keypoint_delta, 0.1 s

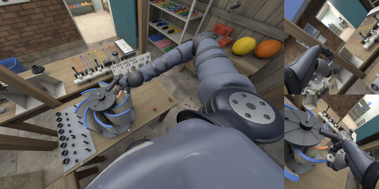R -106 523 356, 0 100 0, -65 0 76, 24, tips 15 27 124, 24 65 125, 6 65 124, -10 43 56, -22 42 51. L -734 422 266, -33 86 38, 18 46 -87, 34, tips 15 -22 124, 23 -71 125, 6 -71 126, -10 -40 66, -22 -39 60. Base. Head -30 58. Camera 1576, 0 85 53, 100 0 0

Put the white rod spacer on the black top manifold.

R454472488493499513507499487t501513497i499493498m500495498r500500500l500500500 L500500500500500500500500500t500500500i500500500m500501500r500500500l500500500 B500500500
